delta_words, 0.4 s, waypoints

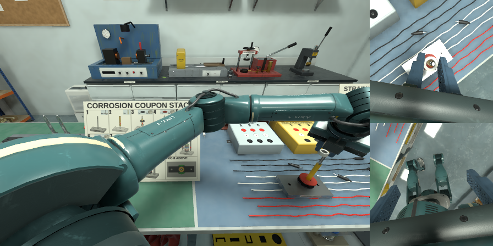R 292 52 55, 0 100 0, 72 0 -69, 110. L 419 316 324, 36 87 34, 67 1 -74, 22. Base. Head 44 34. Camera 502, 0 56 83, 100 0 0

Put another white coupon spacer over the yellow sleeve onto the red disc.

R left 1 L right 5 down 2 near 4 tipaway 0 close 9 B500500500
